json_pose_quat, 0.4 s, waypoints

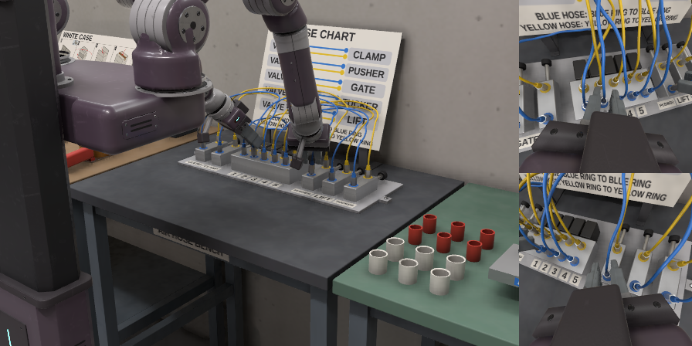R 559 -132 87, 61 32 -73, 47 -88 0, 20. L 564 51 94, 64 -25 -73, -37 -93 0, 20. Base. Camera -730 -1020 621, 73 59 -34, 63 -78 -2
{"right": {"position": [0.559, -0.132, 0.087], "rotation": [0.090, -0.901, -0.225, -0.359], "gripper": 0.020}, "left": {"position": [0.564, 0.051, 0.094], "rotation": [0.069, 0.913, -0.175, 0.362], "gripper": 0.020}, "base": [0.000, 0.000, 0.000]}

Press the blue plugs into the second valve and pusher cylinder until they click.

{"right": {"position": [0.557, -0.132, 0.085], "gripper": 0.000}, "left": {"position": [0.563, 0.050, 0.093], "gripper": 0.000}}
